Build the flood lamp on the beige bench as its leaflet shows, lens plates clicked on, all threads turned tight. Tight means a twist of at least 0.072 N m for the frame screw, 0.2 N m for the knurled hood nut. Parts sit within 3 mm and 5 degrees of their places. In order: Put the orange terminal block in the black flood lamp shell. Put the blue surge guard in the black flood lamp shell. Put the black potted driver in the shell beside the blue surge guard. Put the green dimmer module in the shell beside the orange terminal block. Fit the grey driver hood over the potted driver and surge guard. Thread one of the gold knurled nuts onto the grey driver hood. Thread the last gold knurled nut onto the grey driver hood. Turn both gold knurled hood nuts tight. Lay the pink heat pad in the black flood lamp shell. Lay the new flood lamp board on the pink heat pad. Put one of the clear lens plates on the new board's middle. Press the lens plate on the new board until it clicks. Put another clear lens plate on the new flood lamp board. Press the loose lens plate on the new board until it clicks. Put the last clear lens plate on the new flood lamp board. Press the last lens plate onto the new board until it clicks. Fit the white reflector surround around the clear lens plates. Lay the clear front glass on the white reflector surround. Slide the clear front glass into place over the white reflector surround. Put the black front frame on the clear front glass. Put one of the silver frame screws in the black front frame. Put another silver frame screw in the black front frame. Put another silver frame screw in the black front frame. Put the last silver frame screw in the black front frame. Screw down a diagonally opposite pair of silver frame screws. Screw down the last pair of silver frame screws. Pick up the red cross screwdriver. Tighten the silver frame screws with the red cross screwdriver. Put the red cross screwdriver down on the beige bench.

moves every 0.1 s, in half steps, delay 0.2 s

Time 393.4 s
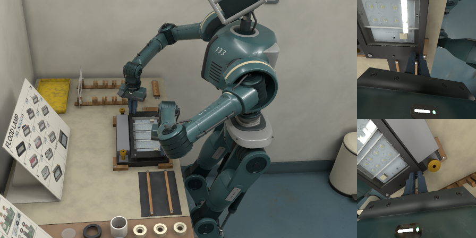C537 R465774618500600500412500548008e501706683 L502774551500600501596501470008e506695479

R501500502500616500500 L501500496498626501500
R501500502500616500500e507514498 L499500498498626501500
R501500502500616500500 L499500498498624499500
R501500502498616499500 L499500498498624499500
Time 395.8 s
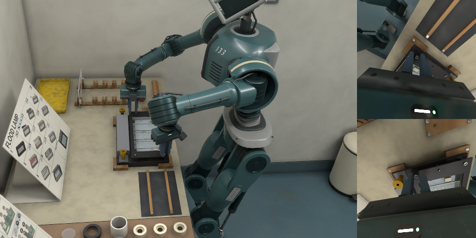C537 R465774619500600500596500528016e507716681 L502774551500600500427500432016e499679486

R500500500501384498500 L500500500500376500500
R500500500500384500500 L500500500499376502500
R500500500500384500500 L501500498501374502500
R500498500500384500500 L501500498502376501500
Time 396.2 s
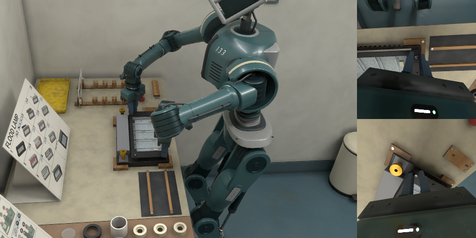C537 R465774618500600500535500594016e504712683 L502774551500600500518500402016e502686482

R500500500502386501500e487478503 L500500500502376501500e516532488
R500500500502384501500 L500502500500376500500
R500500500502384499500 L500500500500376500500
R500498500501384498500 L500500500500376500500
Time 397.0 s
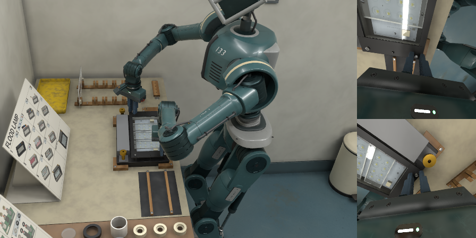C537 R465774618500600500407500537016e500705684 L502774551500600500596500527016e510702477

R500500500500384500500 L500502500501376502500
R500500500501384498500 L501502498499376502500
R500498500502384501500 L501500498500376500500
R501500498500384500500 L498500499500376500500e520530501
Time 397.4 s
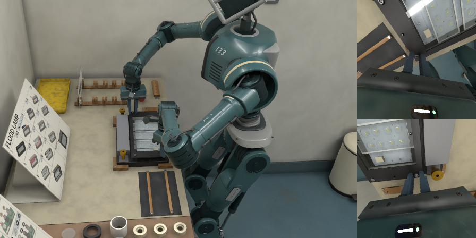C537 R465774618500600500410500456016e499701684 L502774551500600500540500592016e515708477

R500500500500384500500 L500500500501376502500
R500500500500386500500e490478499 L499500502499376502500
R500500500502386501500 L502502501500376500500
R500500500502384501500 L500502500500376500500
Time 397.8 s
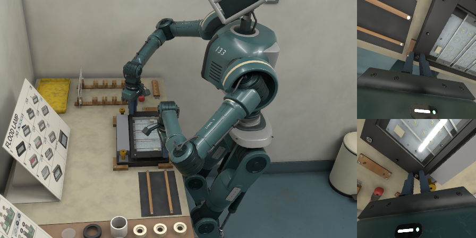C537 R465774618500600500471500404016e497698684 L502774550500600500454500589016e519715477

R500500500500384500500 L500500500499378502500
R498500499500384500500 L500500500499416502500e515520504
R500500500500388500500 L500500500500464500500
R501500498500422500500
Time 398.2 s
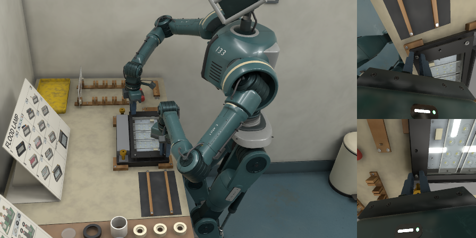C537 R465774619500600500560500420016e496695683 L502774551500600500402500518016e524722479

R500500500500466500500 L500500500500500500500
R500500500500492500500
hold
hold
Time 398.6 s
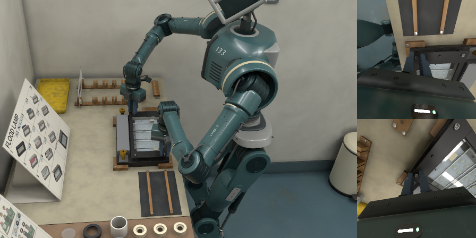C537 R465774618500600500584500445016e495694683 L502774551500600500401500515016e524722478

R500500500500500500484 L500500500500500500484
hold
hold
hold
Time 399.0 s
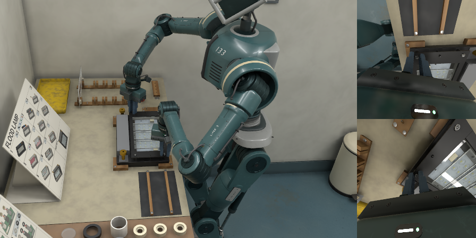C537 R465774618500600500584500446008e495694683 L502774551500600500401500515009e524722479

R500500500500504500500 L502502499500504500500
R500500500500538500500 L502502499501540498500
R500500500500582500500 L502500499501588498500
R500500500500608500500 L502500499499616498500
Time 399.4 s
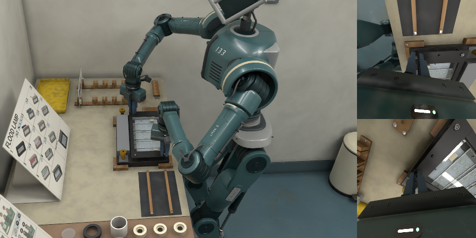C537 R465774618500600500573500432008e495694683 L502774551500600500406500533008e524721478

R500500500500614500500e504508501 L504500499498624499500
R500500500498616499500 L504500499498626499500
R500500500498616499500 L504500499499626498500
R500500500500616500500 L504500499499626498500e471460499
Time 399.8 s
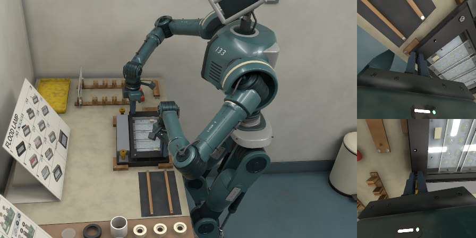C537 R465774618500600500500500400008e496697683 L502774551499600500465499594008e519714477

R500500500500616500500 L504500499499626498500
R500500500500616500500 L505500497496626499500
R500500500500616500500 L505500497496626499500
R500500500500614500500e506510502 L505500497499626498500
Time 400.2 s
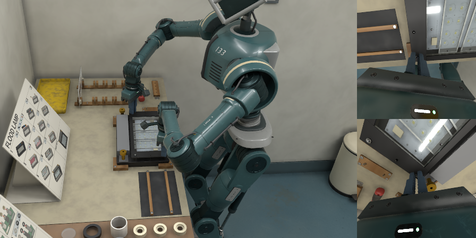C537 R465774618500600500434500425008e498700684 L502774551499600501541500591008e514707477

R500500500498614499500 L505500497499626498500
R500500500498616501500 L503500497496626499500e475460508
R500500500499616502500 L503500495496624499500
R500500500500616500500 L503500497498624499500
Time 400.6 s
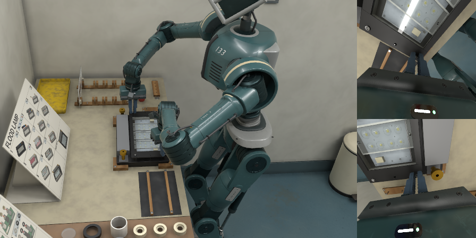C537 R465774618500600500400500498008e500703684 L502774551500600501597500526008e509700478

R500500500500616500500 L503500497498626499500
R500500500500616500500e506512500 L501500496498626499500e478460513
R500500500500616500500 L501500496498626499500
R499500502498614499500 L501500496498626499500
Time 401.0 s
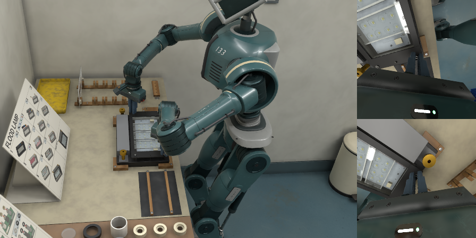C537 R465774618500600500431500573008e501707683 L502774551500600501581501441008e505693480

R499500502498614499500 L501500498498626499500
R499500502500616500500 L501500498498624501500e480460522
R499500502500616500500 L499500498498626501500
R499500502500616500500 L500500500498624499500
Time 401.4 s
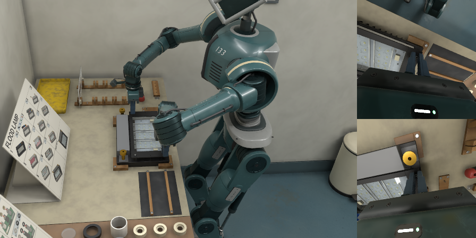C537 R465774618500600500507500600008e503710683 L502774551500600501505501400008e502685483

R501500502500616500500e509516498 L500500500498624499500
R501500502500616500500 L499500502498624499500
R501500502500614500500 L499500502500622500500
R501500502500616500500 L499500502500586500500
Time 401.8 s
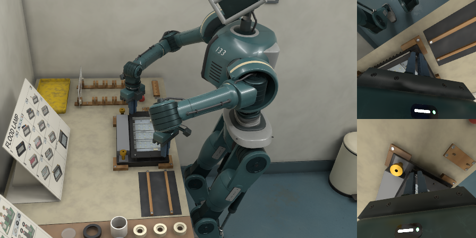C537 R465774618501600500578500563008e505714682 L502774550500600500426500433008e498678487

R501500502500612500500 L501500502499538502500
R501500502502578501500
R501500502502536501500 L501500502500500500500
hold
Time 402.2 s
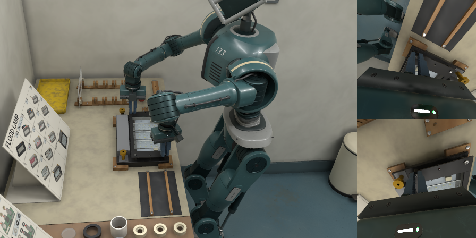C537 R465774618500600500600500494008e508719680 L502774550500600500406500466008e497675489

hold
R501500502500498500510 L501500502500500500510
R501500502500498500508 L501500502500500500508
hold
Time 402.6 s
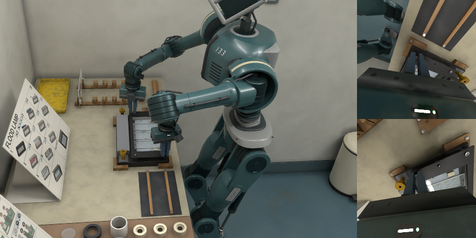C537 R465774618500600500600500490017e508719680 L502774550500600500406500466015e497675489

hold
R500500500500496500500 L500500500500496500500
R500500500500462500500e493486504 L500500500500458500500
R500500500500418500500 L500500500502412501500
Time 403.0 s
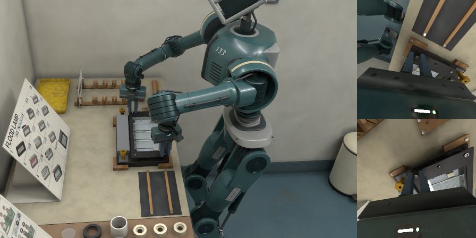C537 R465774618500600500600500492016e508719680 L502774550500600500406500465016e497675489

R498500499502392501500 L500500500502384501500e512528476
R501500498502386501500 L498500499500378500500
R500498500500386500500 L498500499500376500500
R500498500501384498500 L501500498500376500500
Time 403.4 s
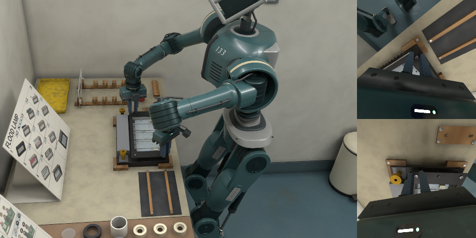C537 R465774618500600500583500556016e506715682 L502774551500600500453500412016e499680486

R501500498501384498500e486476505 L502500499500376500500
R501500498500384500500 L500500500499376502500
R500500500500384500500 L500502500499374502500
R499500502500384500500 L500500500502376501500
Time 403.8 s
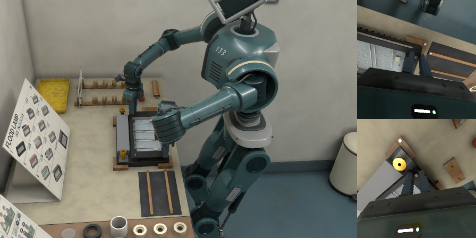C537 R465774618500600500515500599016e503710683 L502774550500600500539500408016e503688482

R500500500502384499500 L500500500502376501500
R500500500502386501500 L500500500502376501500e517530490
R501500498500384500500 L500502500499376502500
R500500500500386500500e489478503 L500500500499376502500
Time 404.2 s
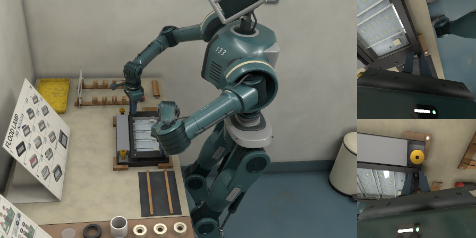C537 R465774618500600500430500571016e502707683 L502774551500600500599500483016e507696479

R500500500502384501500 L500500500500376500500
R498500499502384501500 L500500500502376501500
R500500500501384498500 L500502500499376502500
R500498500501384498500 L500500500499376502500e519532497
